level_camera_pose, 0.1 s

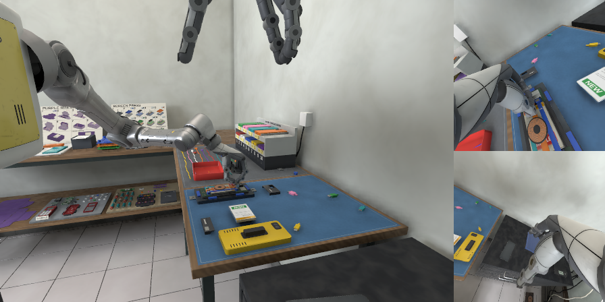R 10 -45 314, 0 100 0, 100 0 4, 104, tips 9 -10 133, 25 112 135, 7 113 135, -11 113 131. L 25 318 775, 7 99 -12, -97 4 -25, 0, tips 18 -42 123, 19 -59 125, 7 -47 72, -11 -45 63. Base. Camera 364, 0 25 97, 100 2 0
R503489328500600500600500504104t500500500i500500500m500500500r500500500 L506579444507599488403504475000t500500500i500500500m500500500r500500500 B500500500

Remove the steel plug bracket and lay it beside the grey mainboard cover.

L506578444t501495498i500504498
